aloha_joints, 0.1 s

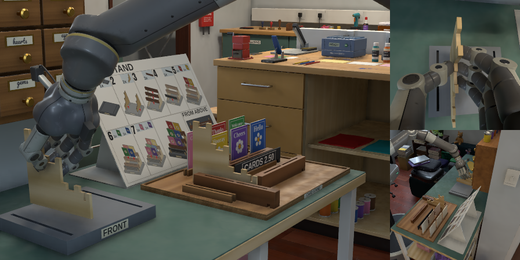R joints -59 64 -50 75 4 41 129, 780 255 141, 53 -31 -79, -40 -91 10, 1, tips 0 -13 176, 30 11 178, 0 11 178, -30 11 178. Torso joints 761. Base. Camera 174 1230 448, 30 -93 -22, -95 -31 0
[-1.026, 1.118, -0.868, 1.313, 0.062, 0.718, 2.245, 0.01, 0.000, -0.013, 0.176, 0.030, 0.011, 0.178, 0.000, 0.011, 0.178, -0.030, 0.011, 0.178, 0.761, 0.000, 0.000, 0.000]

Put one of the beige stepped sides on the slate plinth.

[-0.993, 1.186, -0.865, 1.174, 0.057, 0.788, 2.253, 0.00, 0.000, 0.002, 0.169, 0.030, 0.005, 0.175, 0.000, 0.004, 0.175, -0.030, 0.005, 0.175, 0.761, 0.000, 0.000, 0.000]
